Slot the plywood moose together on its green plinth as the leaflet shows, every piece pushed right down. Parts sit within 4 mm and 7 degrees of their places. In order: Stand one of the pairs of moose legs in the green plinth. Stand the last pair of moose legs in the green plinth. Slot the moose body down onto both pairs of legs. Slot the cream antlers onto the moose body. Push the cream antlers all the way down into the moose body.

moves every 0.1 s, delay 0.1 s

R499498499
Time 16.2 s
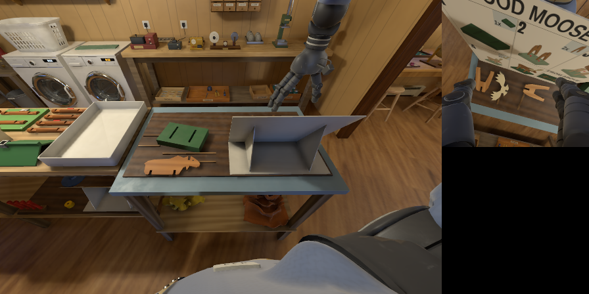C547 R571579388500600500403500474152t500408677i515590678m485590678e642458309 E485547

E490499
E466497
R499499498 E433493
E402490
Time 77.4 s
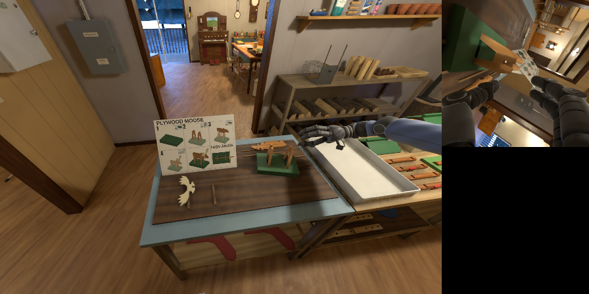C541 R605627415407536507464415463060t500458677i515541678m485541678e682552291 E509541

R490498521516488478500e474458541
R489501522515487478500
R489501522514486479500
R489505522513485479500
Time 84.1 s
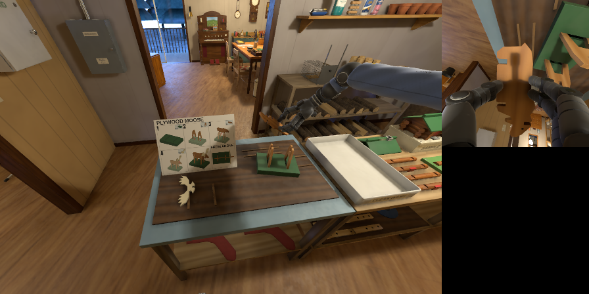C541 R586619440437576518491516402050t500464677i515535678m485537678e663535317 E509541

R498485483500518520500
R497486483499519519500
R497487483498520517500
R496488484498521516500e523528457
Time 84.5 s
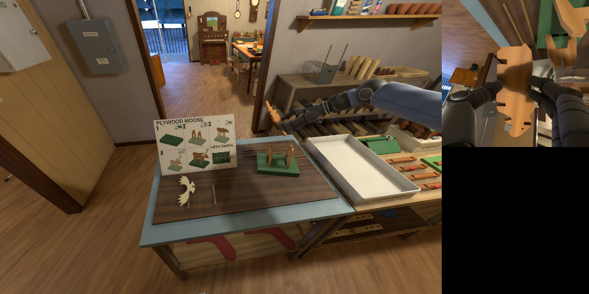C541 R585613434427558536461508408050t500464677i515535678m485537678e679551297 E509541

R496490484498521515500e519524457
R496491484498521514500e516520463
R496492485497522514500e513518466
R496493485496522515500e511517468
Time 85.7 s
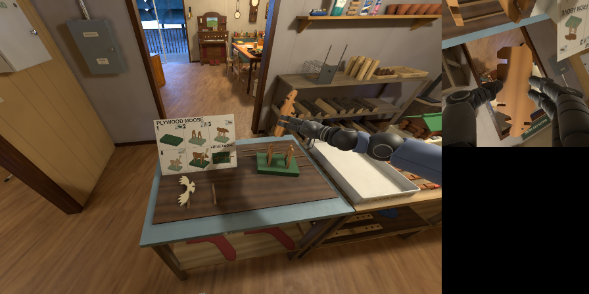C541 R582605417462526589417448479050t500464677i515535678m485537678e692571262 E509541

R495499488500517518500
R495499488501517519500
R494501488502516519500e495520505
R494501489503515520500
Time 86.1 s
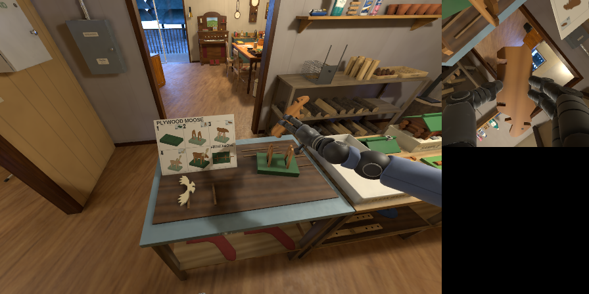C541 R581605413477519595430429497050t500464677i515535678m485537678e691577263 E509541

R495502489504515520500
R495505489504515520500
R495506490505514520500
R495507490506514521500e475553521
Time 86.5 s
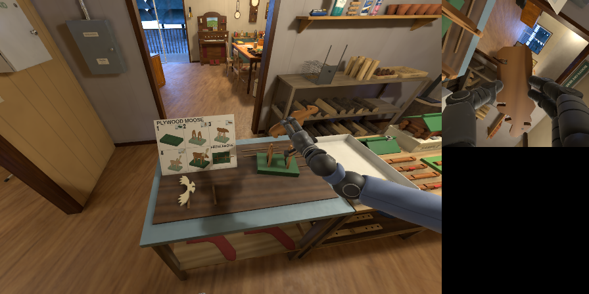C541 R580607408494510599455411506050t500464677i515535678m485537678e687589267 E509541

R496509491507513521500e469559522
R496512492508513520500e464563522
R497516492507510519500
R498518493505507517500
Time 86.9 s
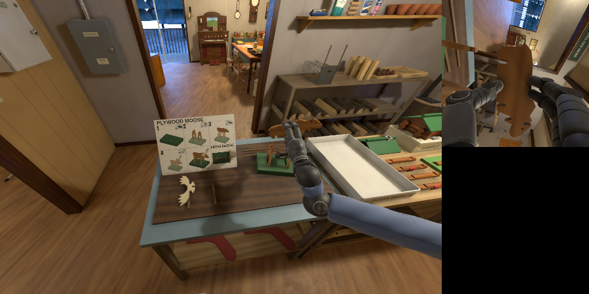C541 R580613404510503599490401504050t500464677i515535678m485537678e673616276 E509541

R498519495504504511500
R497520497502501505500
R498514498
R498504499501501500500
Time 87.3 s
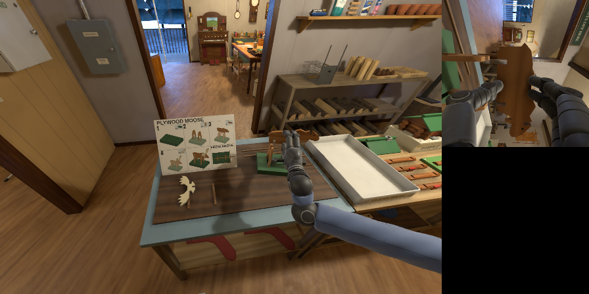C541 R580621402512501599501400501050t500464677i515535678m485537678e670624275 E509541

hold
hold
hold
hold
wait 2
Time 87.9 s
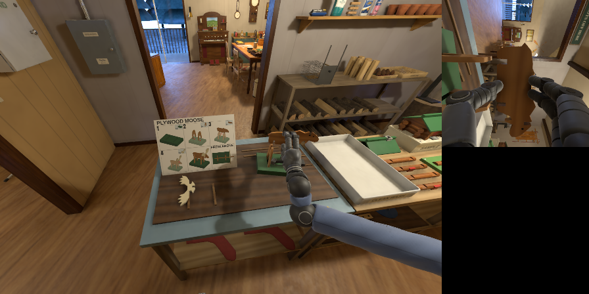C541 R580621402513501599501400500050t500464677i515535678m485537678e669625275 E509541

hold
R497500499500499499500
R496502498500499498500e505493498
R496504498
R497504499
hold
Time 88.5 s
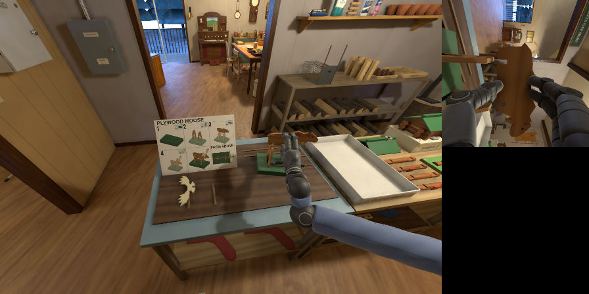C541 R579624402513500599499400501050t500464677i515535678m485537678e668625275 E509541

hold
hold
R498499498501499500500
R498500497
R498505498
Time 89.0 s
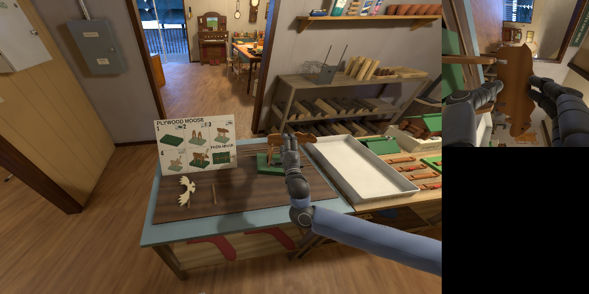C541 R579624402512500599499400500050t500464677i515535678m485537678e669625275 E509541

R498509499500500500500
R499511499
R499510499500500500500
R499513499
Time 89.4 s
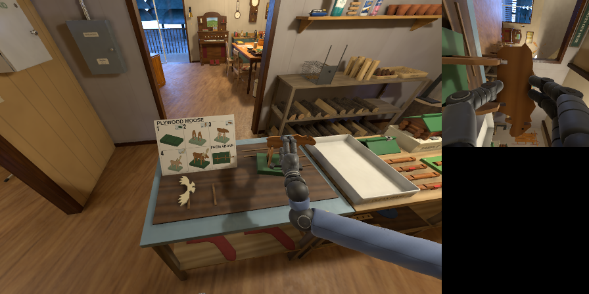C541 R579627402512499599500400499050t500465677i515536678m485538678e668626274 E509541

R500515499
R500511499
hold
hold
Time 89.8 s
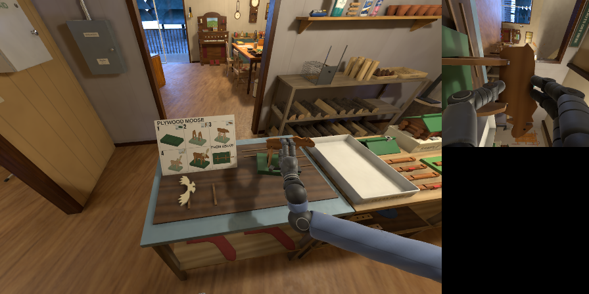C541 R579631402511499599500400499050t500468676i515539679m485541679e668628273 E509541

hold
R500507499e503497500
R500512499e502498499
R500515499
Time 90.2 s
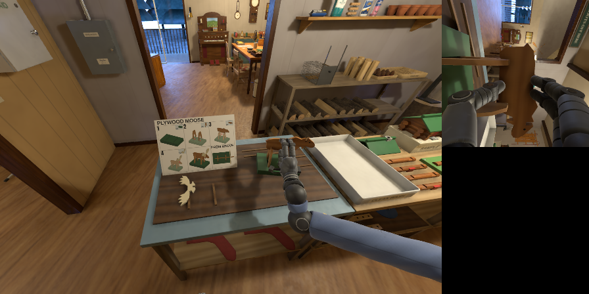C541 R579633402511499599500400499050t500469676i515541679m485542679e668628274 E509541

R500516499
R500514498
R500516498
R500514498
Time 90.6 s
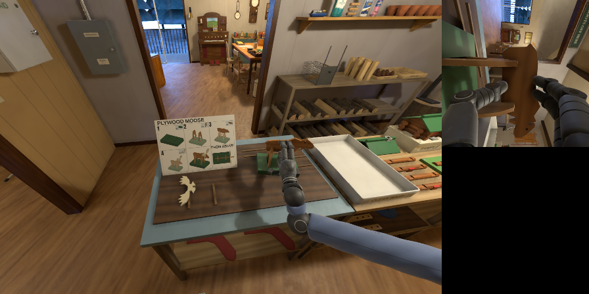C541 R579637403511497599499400498050t500475674i515546680m485548680e668629273 E509541

Rt500515494
Rm500469493
hold
R500502498
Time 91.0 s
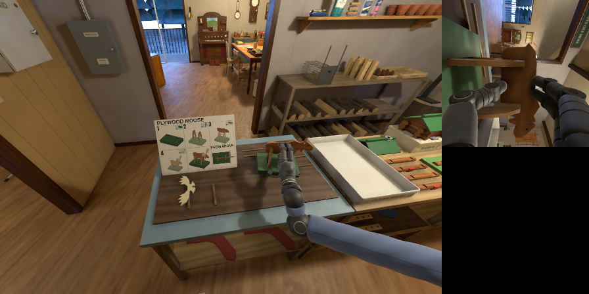C541 R579639402511499599499400499050t500471675i515543679m485545679e667630272 E509541

R501504498499500501500
R501507498499500502500
R501508498
R500508498498501501500
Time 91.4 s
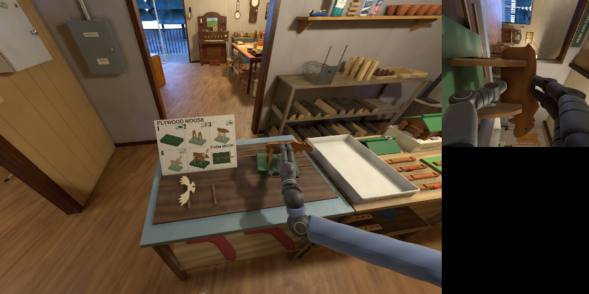C541 R579640402511499599501400499050t500471675i515543679m485545679e667630272 E509541

R500508498
hold
hold
hold
R499499499499500500500t500515494i500473494m500473494
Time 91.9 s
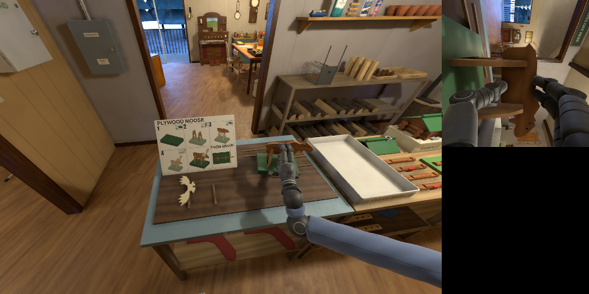C541 R579641402512498599501400498050t500472675i515544679m485546680e667630272 E509541

R499492500500499500500t500503498i500483496m500481496e504493501
R499491500t500491501i500495498m500493498e505492502
Rt500488501i500501499m500500499
R498496496t500489501i500504500
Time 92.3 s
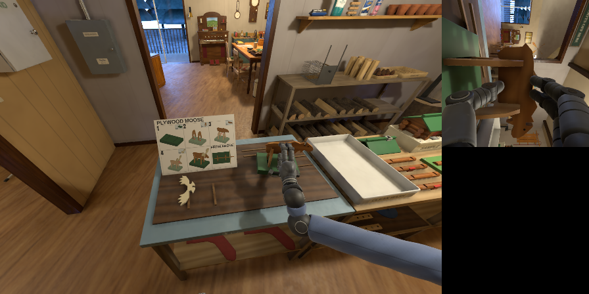C541 R579638402511498599501400498051t500465676i515538678m485539678e668629272 E509541

R497496491t500493501
R497496487t500498500i500502500
R497496484e500507486
R497495481e498512479
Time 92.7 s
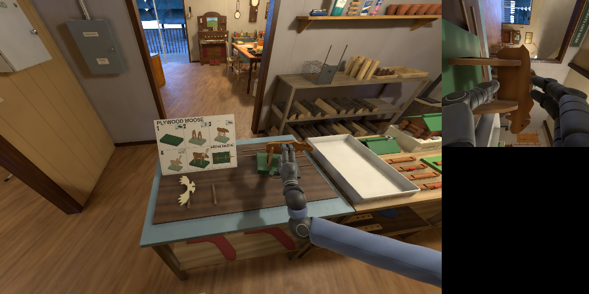C541 R578637397511499599501400498063t500457676i515542678m485542678e668630269 E509541

R497496480
R497497487
R498498496
hold
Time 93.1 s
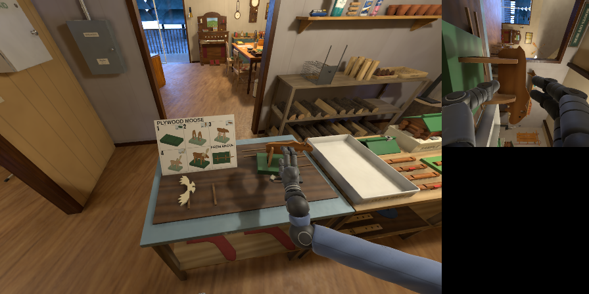C541 R578636392511499599501400499063t500457676i515542678m485542678e668633264 E509541

hold
R494496496499497494500t500504500i500496500m500496500
R489493493497494487500t500512500i500488500m500488500
R486493491495490482500i500488500
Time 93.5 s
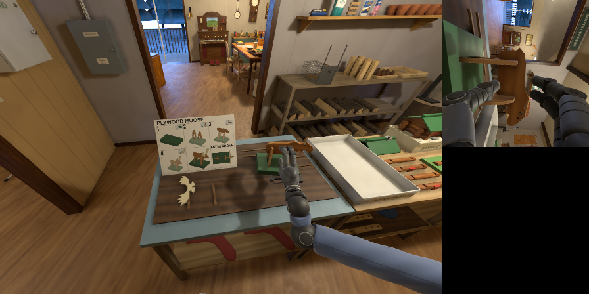C541 R576636391508499600495400500059t500459676i515540678m485540678e668632264 E509541

R483496492494487478500t500512500i500488500m500488500
R480498492494485476500t500503499i500497499m500498499e529454492
R478498492495484475500t500511497i500492498m500492498e529452493
R477498491496482475500t500502500i500498500m500498500e525453492
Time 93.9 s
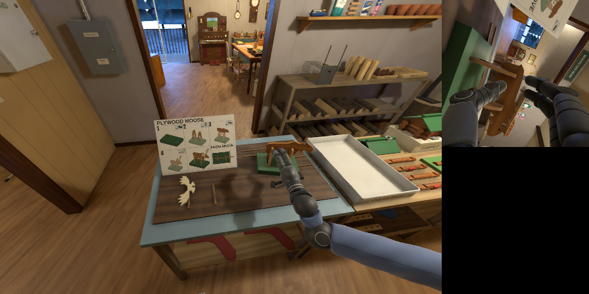C541 R567634388488509599459409503033t500472675i515527677m485528677e679616262 E509541

R476499491497482475500t500509498i500492499m500492499e522456493
R475500491499481475500t500498502i500501501m500500501
R474500491499480476500t500504500i500497500m500497500
R474500491500480476500t500496502i500503501m500503501
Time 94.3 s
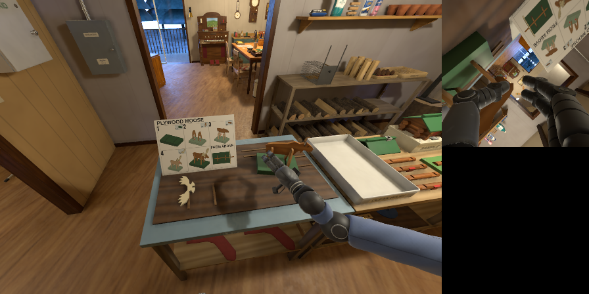C541 R558635385470517594432427492025t500476676i515523677m485523677e684605261 E509541

R474501492501479477500m500502501
R473501492503478478500
R473501492504478478500
R473502492504478478500e503475515
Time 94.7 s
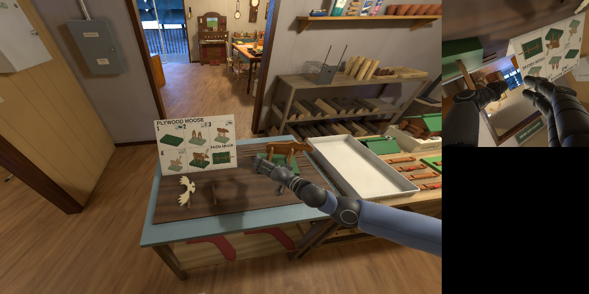C541 R546635382451527583418453467029t500474677i515525678m485525678e687594263 E509541

R473502493504478479500
R472501493505477480500
R472501493506477480500
R471501493507477481500
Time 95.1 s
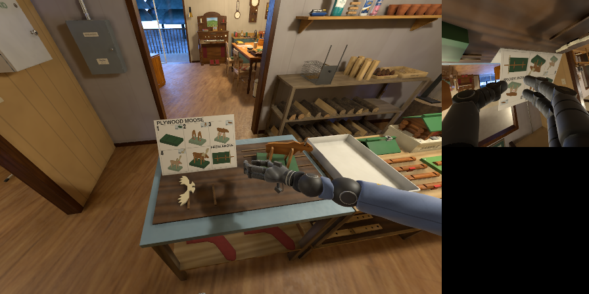C541 R533637378435539566425486435030t500473677i515525678m485525678e686585274 E509541

R471501493507477481500
R471501493506477481500e488480538
R471501493506477480500e485477543
R470501493507478479500e480478547
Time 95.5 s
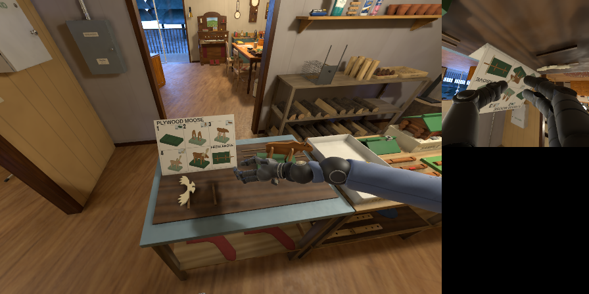C541 R522638375429550550447508416030t500473677i515525678m485525678e682581285 E509541

R470502493507479479500e474476551
R469502493507480479500
R469501493507481478500
R469502492507481477500
